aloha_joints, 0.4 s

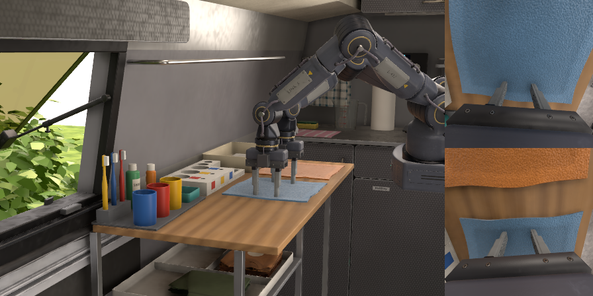R joints -35 83 16 50 -35 66 -32, 486 210 846, 0 0 -100, -100 -1 0, 50. L joints 35 44 18 88 -43 49 -84, 489 389 845, 0 0 -100, -100 0 0, 50. Torso joints 541. Base. Camera 21 1994 1239, 35 -92 -16, -94 -35 0
[0.619, 0.769, 0.321, 1.544, -0.749, 0.854, -1.462, 0.45, -0.612, 1.447, 0.278, 0.871, -0.609, 1.144, -0.557, 0.45, 0.541, 0.000, 0.000, 0.000]

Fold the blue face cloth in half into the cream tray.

[0.618, 0.776, 0.319, 1.541, -0.750, 0.854, -1.462, 0.38, -0.610, 1.452, 0.277, 0.868, -0.609, 1.144, -0.559, 0.38, 0.541, 0.000, 0.000, 0.000]
